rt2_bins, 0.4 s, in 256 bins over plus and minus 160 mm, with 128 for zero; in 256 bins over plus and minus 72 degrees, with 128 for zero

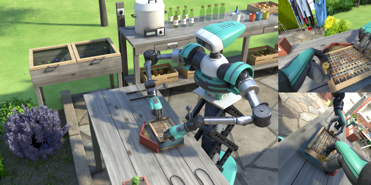R 425 -90 101, 0 -1 -100, 27 96 -1, 19, tips 15 29 125, 24 64 126, 6 63 125, -10 40 59, -21 40 54. L 481 106 97, -7 -50 -86, -95 29 -9, 52, tips 16 -13 124, 24 -80 126, 7 -80 125, -10 -40 66, -21 -39 59. Base. Camera 1414 1174 1263, -48 -71 -52, -82 57 -4

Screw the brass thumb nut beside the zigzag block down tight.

0 128 128 128 128 127 61 243 128 128 128 128 128 128 128 128 128 128 129 127 128 129 127 128 128 128 128 128 128 110 128 128 128 128 128 128 128 128 128 128 128 128 128 128 128 128 128 128
